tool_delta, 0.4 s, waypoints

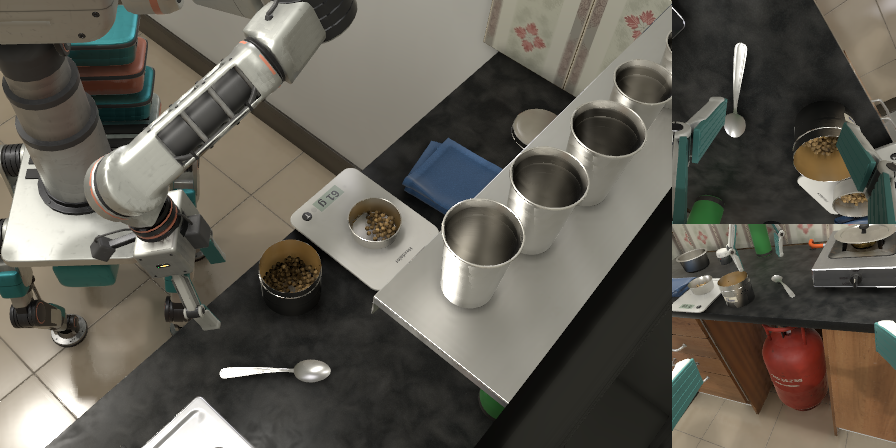R -605 942 655, 90 33 -29, -30 1 -95, 144. L -171 1018 569, 28 96 -1, -1 1 100, 100. Camera 1990, 1 83 56, 100 -1 0

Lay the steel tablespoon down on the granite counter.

done
